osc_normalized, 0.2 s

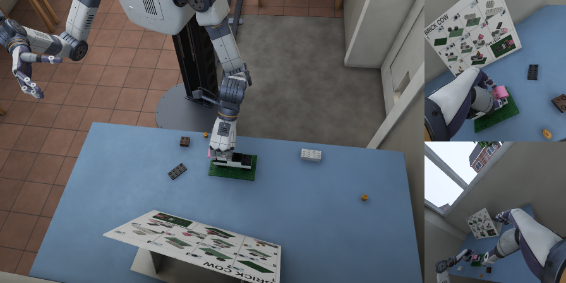R 538 -48 341, -19 96 -19, 98 19 -3, 96, tips 15 -12 123, 21 106 124, 4 106 125, -13 107 122, -28 104 102. L 436 437 86, 9 -15 -98, -95 -31 -4, 14, tips 16 -26 125, 15 -66 125, 7 -45 63, -10 -43 56, -22 -42 51. Base. Camera 838 742 1002, -40 -31 -86, -48 87 -9

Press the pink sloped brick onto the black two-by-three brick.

[0.000, 0.000, 0.000, 0.000, 0.000, 0.000, -1.00, 0.000, 0.000, 0.000, 0.000, 0.000, 0.000, 0.000, 0.000, 0.000, 0.000, 0.000, 0.000, 0.000, 0.000, 0.000, 0.000, 0.000, 0.000, 0.000, 0.000, 0.000, 0.99, 0.000, 0.000, 0.000, 0.000, 0.000, 0.000, 0.000, 0.000, 0.000, 0.000, 0.000, 0.000, 0.000, 0.000, 0.000, 0.000, 0.000, 0.000]
